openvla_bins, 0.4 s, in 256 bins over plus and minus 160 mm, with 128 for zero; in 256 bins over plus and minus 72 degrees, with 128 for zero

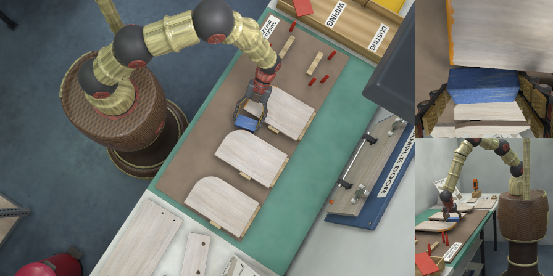R 166 -72 1388, -22 73 64, 94 34 -7, 89. Base. Camera 1417, 0 -18 -98

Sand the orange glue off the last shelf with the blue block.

134 137 126 128 127 122 146 128 128 128
